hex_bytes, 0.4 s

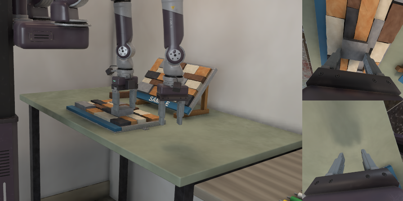R 82 333 1206, 0 100 0, -97 0 -26, 52. L -89 351 1443, 1 100 -1, 78 0 63, 68. Base. Camera 413, 1 22 98, 100 -5 0

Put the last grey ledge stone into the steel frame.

8008008008008008007168057F287E800800800796800800800
